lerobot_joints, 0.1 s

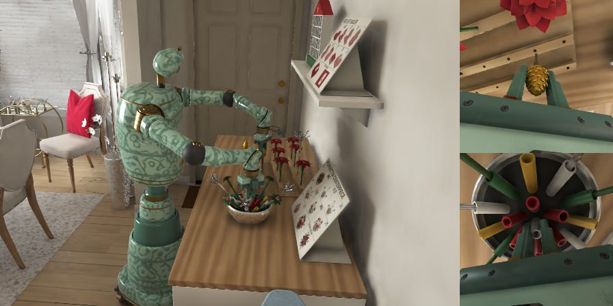R joints 79 42 -91 87 106 -93 134, 511 -251 906, 0 0 -100, 87 49 0, 15. L joints 95 14 -98 69 122 -98 58, 557 71 1004, 1 -2 -100, -44 -90 1, 31. Torso joints 372. Base. Camera 546 -1755 1691, -8 93 -35, 100 9 2
{"right_j1.pos": 79.3, "right_j2.pos": 42.4, "right_j3.pos": -91.0, "right_j4.pos": 86.7, "right_j5.pos": 106.1, "right_j6.pos": -92.7, "right_j7.pos": 133.7, "right_grip.pos": 13, "left_j1.pos": 95.3, "left_j2.pos": 14.3, "left_j3.pos": -97.7, "left_j4.pos": 68.8, "left_j5.pos": 122.4, "left_j6.pos": -97.9, "left_j7.pos": 58.3, "left_grip.pos": 28, "t1.pos": 371.9, "forward.pos": 0.0, "left.pos": 0.0, "turn_left.pos": 0.0}

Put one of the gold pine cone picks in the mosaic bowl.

{"right_j1.pos": 79.0, "right_j2.pos": 42.5, "right_j3.pos": -91.1, "right_j4.pos": 86.8, "right_j5.pos": 105.9, "right_j6.pos": -92.3, "right_j7.pos": 133.6, "right_grip.pos": 0, "left_j1.pos": 95.3, "left_j2.pos": 18.9, "left_j3.pos": -96.2, "left_j4.pos": 83.3, "left_j5.pos": 114.9, "left_j6.pos": -88.4, "left_j7.pos": 61.1, "left_grip.pos": 25, "t1.pos": 372.2, "forward.pos": 0.1, "left.pos": 0.0, "turn_left.pos": 0.0}
